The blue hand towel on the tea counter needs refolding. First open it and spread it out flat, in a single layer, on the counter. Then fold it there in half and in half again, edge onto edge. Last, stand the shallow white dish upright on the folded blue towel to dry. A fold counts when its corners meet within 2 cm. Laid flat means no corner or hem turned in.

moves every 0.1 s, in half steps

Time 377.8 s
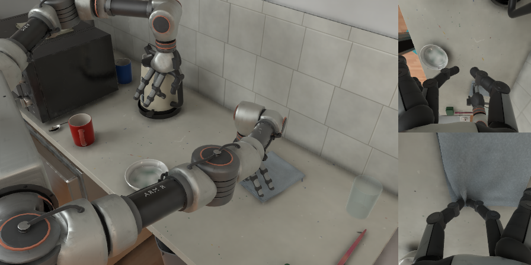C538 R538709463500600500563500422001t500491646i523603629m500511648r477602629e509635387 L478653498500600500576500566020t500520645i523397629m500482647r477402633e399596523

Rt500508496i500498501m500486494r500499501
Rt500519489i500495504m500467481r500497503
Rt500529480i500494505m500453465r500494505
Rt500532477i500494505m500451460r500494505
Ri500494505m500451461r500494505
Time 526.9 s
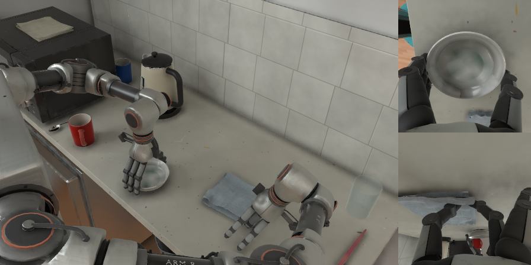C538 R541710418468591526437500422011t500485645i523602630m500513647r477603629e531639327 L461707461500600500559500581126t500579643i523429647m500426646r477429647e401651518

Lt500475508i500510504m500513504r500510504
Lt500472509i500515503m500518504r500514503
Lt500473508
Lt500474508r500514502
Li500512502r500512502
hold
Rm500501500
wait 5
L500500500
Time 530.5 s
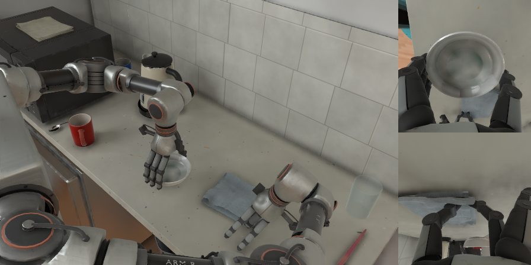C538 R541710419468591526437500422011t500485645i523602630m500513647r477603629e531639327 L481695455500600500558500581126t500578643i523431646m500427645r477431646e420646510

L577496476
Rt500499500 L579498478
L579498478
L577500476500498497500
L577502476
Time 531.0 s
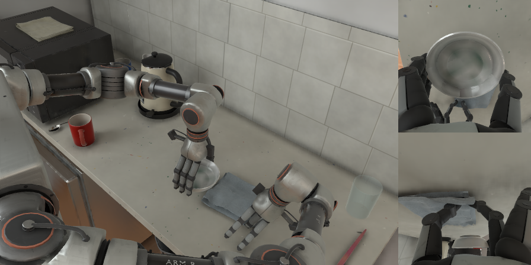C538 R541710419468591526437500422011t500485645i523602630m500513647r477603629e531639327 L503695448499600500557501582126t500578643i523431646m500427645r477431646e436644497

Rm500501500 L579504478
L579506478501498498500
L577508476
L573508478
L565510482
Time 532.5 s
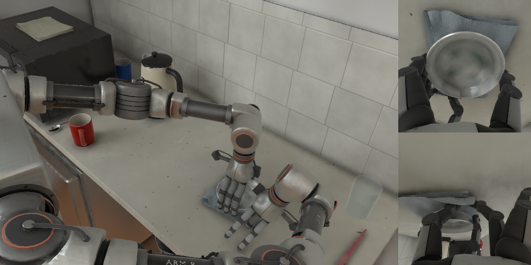C538 R541710418468591526437500422011t500485645i523602630m500514646r477603629e531639327 L533706439500600500556500583126t500578643i523431646m500427645r477431646e455641467

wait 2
Rm500500501
L500498500
Li500513504m500516504
Rt500500501 L500498500
hold
Rm500501500
hold
L500500500t500480507i500510503m500512503r500508502
R500500500 Lt500493503i500503501m500504501r500503501
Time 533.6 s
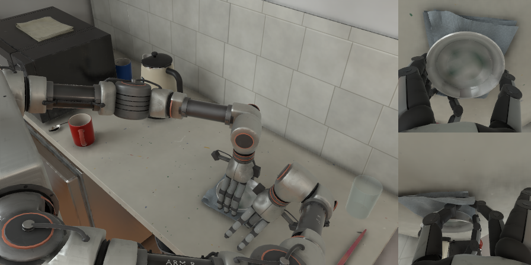C538 R541710419468591526437500422011t500485645i523602630m500514647r477603629e531639327 L533706439500600500556500583126t500578643i523430646m500427645r477431646e455641468

R500496500t500499500 Lt500501500i500499500m500499500r500499500
R500494500 Lt500501500i500499500m500499500r500499500
R500494500 Lt500501499i500498500m500498500r500498500
R505496497 Lt500501499i500498500m500498500r500498500
R511500493 Lt500504497i500493498m500494498r500493498
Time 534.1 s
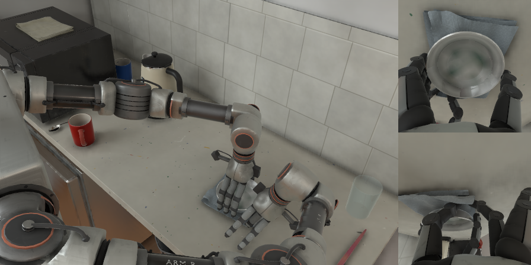C538 R542708418468591526437500422012t500484645i523602630m500514647r477603629e531638327 L533706439500600500556500583126t500581642i523427646m500424644r477427646e455641468

R513500490 Lt500509494i500488495m500490496r500488495
R513502490 Lt500510494i500487493m500489494r500486493
R512502492 Lt500506496m500493495r500490494
R512502492 Lt500502498
L500498500m500499499
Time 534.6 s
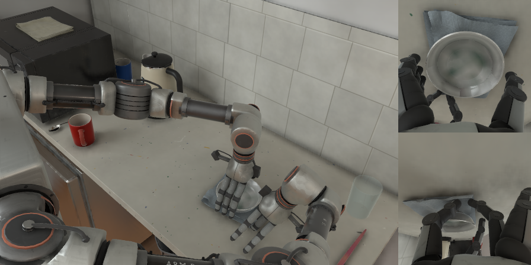C538 R545709416468591526437500422012t500484645i523602630m500514647r477603629e531638326 L533706439500600500556500583126t500589637i523414639m500414639r477414639e455641468

R501502498 L500494500
R500504500 L500484500
R500504500 L497474500
R500504500 L496462502
R500504500t500501499 L493454505
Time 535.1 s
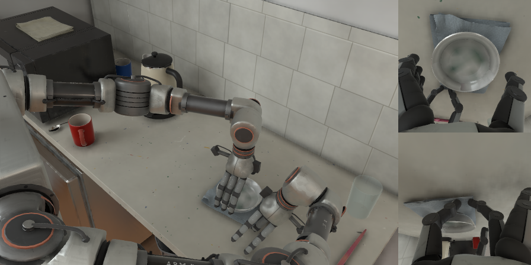C538 R545709415468591526437500422012t500484645i523602630m500514647r477603629e531639326 L533701439500600500556500583126t500589636i523413639m500413638r477413639e455639470

Rm500500499 L481452510
L467454514
L449464520
L434474526
Rm500500501 L423482532
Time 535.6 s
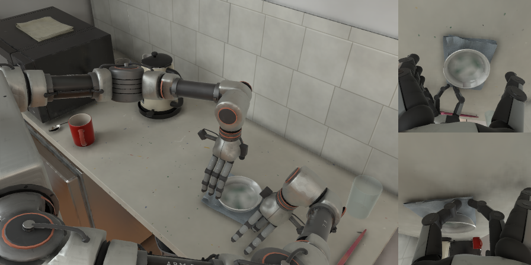C538 R545710415468591526437500422011t500485645i523602630m500514646r477603629e531639326 L521689444501600501556499583126t500589636i523413639m500413638r477413639e448637484

L416486534499498502500
L415486533
L416486531
L424488528
L435492524
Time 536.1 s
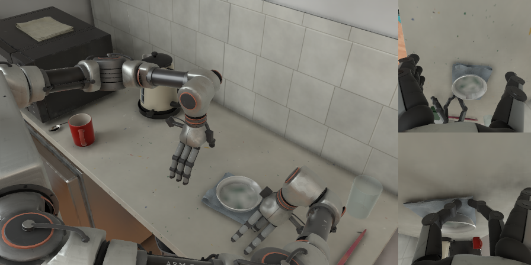C538 R545710415468591526437500422010t500485645i523602630m500513647r477603629e531639326 L501685452501600500555499583126t500589636i523413639m500413638r477413639e433639503

L455494517
L473496511
Rt500499501 L488500505
hold
hold
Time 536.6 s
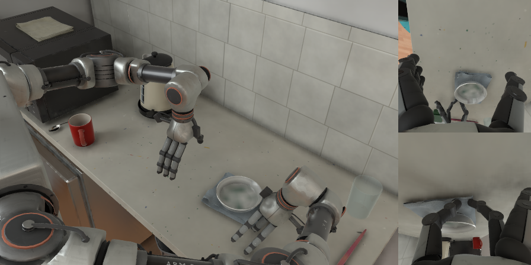C538 R545710415468591526437500422011t500485645i523602630m500513647r477603629e531639326 L491684455500600500555500583126t500589636i523413639m500413638r477413639e427639507

L500500500
hold
R500498500 L497500500
R500494500 L493500502
R501486498 L485498503
R501476498 L476498503e486490514
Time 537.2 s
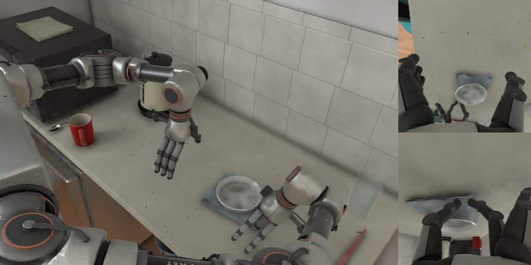C538 R546707415468591526437500422011t500484645i523602630m500514647r477603629e531638326 L489683456500600500555500583126t500589636i523413639m500413638r477413639e426639508

R501468496497500497500 L465498504e475484523
R502462494495500496500t500498500m500502500 L455498507e468490525
R502458491495500493500t500493500m500508500 L447496507e463498526
R503454490494500492500t500487500m500513500 L440498507e460500526
R502454488492500491500t500483500m500517500 L435498508
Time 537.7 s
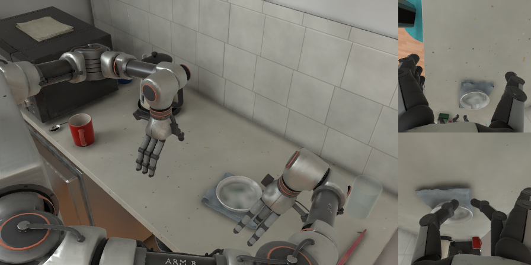C538 R546696413474594521437500422027t500477646i523602630m500522647r477603629e533631323 L474683458501600500555499583126t500589636i523413639m500413638r477413639e417637515

R502454488492500491500t500481500m500519500 L435498508
R502458488492500491500t500483499m500517499 L442498506
R503464490492500494500t500488499 L451500506
R504474493495500496500 L465500504
R501486496497498497500m500502500 L480500502
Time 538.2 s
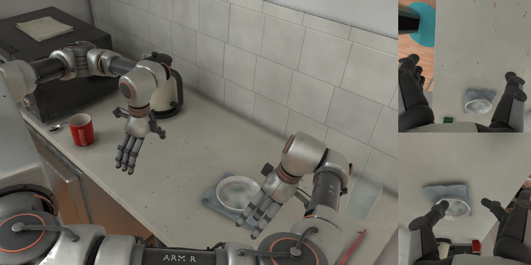C538 R547687410480597516437500422063t500459645i523602630m500540646r477603629e533623322 L461682459501600500555499583126t500589636i523413639m500413638r477413639e406637520

R501494498 L492500501
R500498500
hold
hold
hold
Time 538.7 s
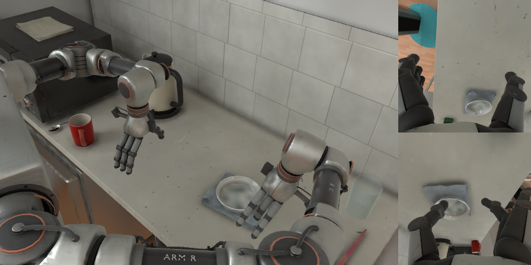C538 R547686410481597515437500422065t500458645i523602630m500541646r477603629e533623322 L460682459500600500555500583126t500589636i523413639m500413638r477413639e406637521

hold
hold
hold
hold
hold
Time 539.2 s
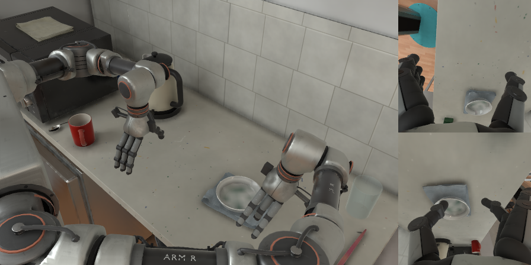C538 R547686410481597515437500422065t500458645i523602630m500541646r477603629e533623322 L460682459500600500555500583126t500589636i523413639m500413638r477413639e406637521

done
